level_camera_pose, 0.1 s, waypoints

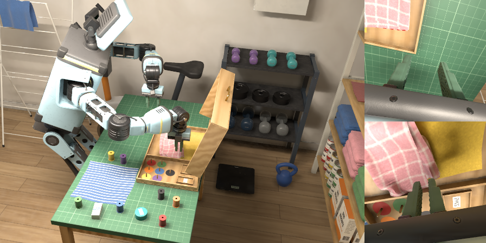R 36 1211 1489, 1 100 1, 99 -1 -12, 13. L -111 1116 1738, 1 100 1, -98 1 17, 46. Base. Camera 1280, 3 57 82, 100 -4 0
R509803622501600501599499488013 L472779684501600501402501517046 B500500500

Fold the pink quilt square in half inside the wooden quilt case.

R504793620501600501599499487053 L472779684502600501402502517046
